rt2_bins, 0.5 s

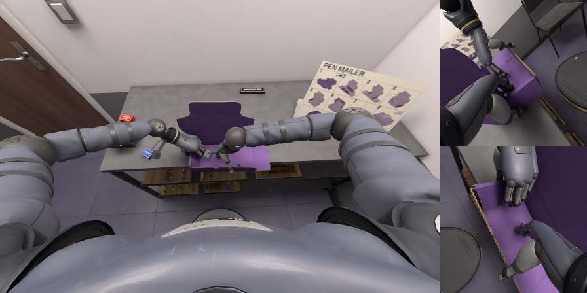R 379 -38 840, -36 -15 -92, 81 44 -39, 96, tips 15 -12 123, 21 103 125, 4 103 126, -12 104 122, -28 102 103. L 432 103 829, 0 -8 -100, 15 99 -8, 31, tips 15 -26 123, 21 -71 125, 4 -73 125, -12 -70 122, -27 -72 109. Base. Head -3 60. Camera 114 -4 1460, 50 -3 -87, -5 -100 0

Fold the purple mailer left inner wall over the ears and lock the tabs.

0 128 128 128 128 128 128 1 128 131 128 128 128 128 127 128 127 128 128 128 128 128 128 127 132 129 122 130 128 235 128 122 128 128 133 127 128 131 128 128 131 128 128 130 128 128 128 128 128 128
